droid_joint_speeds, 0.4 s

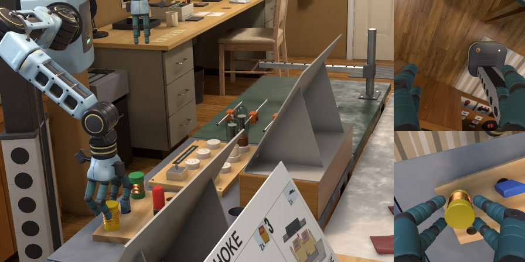R joints 56 114 -96 101 -81 50 109, 231 -583 73, 0 0 -100, 59 81 0, 36, tips 19 -26 131, 19 26 131, -19 27 131, -19 -26 131. L joints 89 106 -68 146 -73 101 -47, 273 341 284, 0 0 -100, 1 -100 0, 112, tips 19 66 131, 19 -66 131, -19 -66 131, -19 66 131. Torso joints 760. Base. Camera 436 -1952 754, 1 94 -34, 100 -2 -5

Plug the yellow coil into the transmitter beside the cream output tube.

[0.00, 0.00, 0.00, 0.00, 0.00, 0.00, 0.00, 0.98, 0.000, 0.016, -0.002, 0.000, -0.018, -0.005, 0.000, -0.019, -0.002, 0.000, 0.016, -0.002, 0.00, 0.00, 0.00, 0.00, 0.00, 0.00, 0.00, 0.00, 0.000, 0.000, 0.000, 0.000, 0.000, 0.000, 0.000, 0.000, 0.000, 0.000, 0.000, 0.000, 0.000, 0.000, 0.000, 0.000]
